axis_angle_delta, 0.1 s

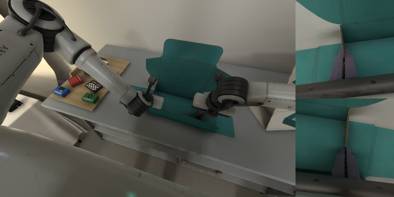R 470 -132 23, 31 -1 -95, -4 -100 0, 3. L 521 102 21, 75 -3 -66, -3 -100 0, 3. Base. Head 17 52. Camera 141 22 486, 59 18 -79, 29 -96 0

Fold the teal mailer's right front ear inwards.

right position: -2.0 -3.6 0.4; rotation: -0.05 0.97 -0.22 1.2; gripper: 0.0
left position: 0.1 0.2 -0.8; rotation: 0.30 -0.44 0.85 1.1; gripper: 0.0
base: 0.0 0.0 0.0
head: -0.1 0.0
